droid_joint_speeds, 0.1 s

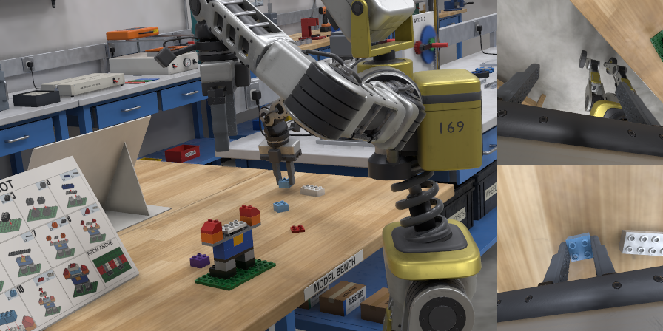R joints 76 75 -119 33 -67 61 -109, 288 -754 33, -9 -19 -98, -92 40 0, 30. L joints 127 69 -88 117 -59 115 -124, 311 290 380, 0 0 -100, 0 -100 0, 110. Torso joints 477. Base. Camera 144 1558 628, 10 -97 -23, -99 -9 -8

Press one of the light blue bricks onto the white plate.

[1.01, 0.61, 0.03, 1.31, -1.23, 0.48, 0.99, 0.81, 0.00, -0.01, 0.00, 0.00, 0.00, 0.00, 0.00, 0.00, -0.001, 0.000, 0.000, 0.00]
